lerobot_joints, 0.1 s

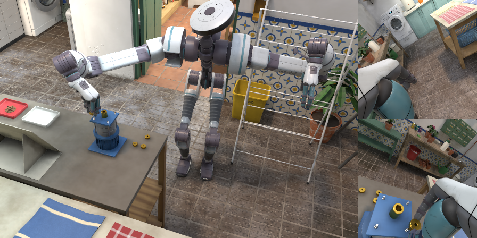R joints 103 62 -34 86 100 -96 -36, 739 -457 236, 0 0 -100, 50 87 0, 11, tips 21 35 153, 23 77 155, 9 56 79. L joints -8 69 88 132 92 -98 21, 416 527 258, 0 0 -100, -100 0 0, 119, tips 21 14 152, 30 -130 154, 6 -130 154. Torso joints 294. Base. Camera 1956 128 1253, -77 -11 -63, -17 98 4
{"right_j1.pos": 103.4, "right_j2.pos": 62.0, "right_j3.pos": -34.2, "right_j4.pos": 86.1, "right_j5.pos": 100.3, "right_j6.pos": -96.1, "right_j7.pos": -36.4, "right_grip.pos": 9, "right_thumb_x.pos": 21.4, "right_thumb_y.pos": 35.0, "right_thumb_z.pos": 153.0, "right_index_x.pos": 23.5, "right_index_y.pos": 76.9, "right_index_z.pos": 155.0, "right_middle_x.pos": 9.0, "right_middle_y.pos": 55.7, "right_middle_z.pos": 79.0, "left_j1.pos": -8.0, "left_j2.pos": 68.6, "left_j3.pos": 88.5, "left_j4.pos": 132.0, "left_j5.pos": 92.3, "left_j6.pos": -97.7, "left_j7.pos": 20.8, "left_grip.pos": 100, "left_thumb_x.pos": 21.4, "left_thumb_y.pos": 13.5, "left_thumb_z.pos": 151.9, "left_index_x.pos": 29.9, "left_index_y.pos": -129.6, "left_index_z.pos": 153.6, "left_middle_x.pos": 5.8, "left_middle_y.pos": -130.1, "left_middle_z.pos": 154.5, "t1.pos": 294.1, "forward.pos": 0.0, "left.pos": 0.0, "turn_left.pos": 0.0}

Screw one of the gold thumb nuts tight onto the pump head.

{"right_j1.pos": 103.1, "right_j2.pos": 62.1, "right_j3.pos": -34.2, "right_j4.pos": 86.3, "right_j5.pos": 100.3, "right_j6.pos": -95.8, "right_j7.pos": -36.4, "right_grip.pos": 0, "right_thumb_x.pos": 22.2, "right_thumb_y.pos": 49.3, "right_thumb_z.pos": 149.1, "right_index_x.pos": 25.4, "right_index_y.pos": 63.5, "right_index_z.pos": 150.3, "right_middle_x.pos": 9.0, "right_middle_y.pos": 55.8, "right_middle_z.pos": 79.0, "left_j1.pos": -8.0, "left_j2.pos": 68.6, "left_j3.pos": 88.5, "left_j4.pos": 132.0, "left_j5.pos": 92.3, "left_j6.pos": -97.7, "left_j7.pos": 20.8, "left_grip.pos": 100, "left_thumb_x.pos": 21.4, "left_thumb_y.pos": 13.5, "left_thumb_z.pos": 151.9, "left_index_x.pos": 29.9, "left_index_y.pos": -129.6, "left_index_z.pos": 153.6, "left_middle_x.pos": 5.8, "left_middle_y.pos": -130.1, "left_middle_z.pos": 154.5, "t1.pos": 294.1, "forward.pos": 0.1, "left.pos": 0.0, "turn_left.pos": 0.0}
